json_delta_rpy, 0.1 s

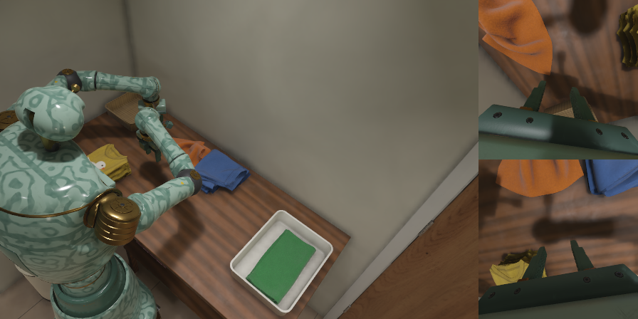R 440 53 145, 6 2 -100, -2 -100 -2, 48. L 578 191 143, 8 3 -100, -74 67 -4, 48. Base. Camera -173 -726 1249, 57 34 -75, 61 -78 10

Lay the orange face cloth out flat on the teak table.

{"right": {"position": {"x": 3.6, "y": -1.9, "z": -0.3}, "rotation": {"roll": 0.1, "pitch": -0.3, "yaw": -1.8}}, "left": {"position": {"x": 0.5, "y": -0.7, "z": -1.2}, "grip": 0.44}}
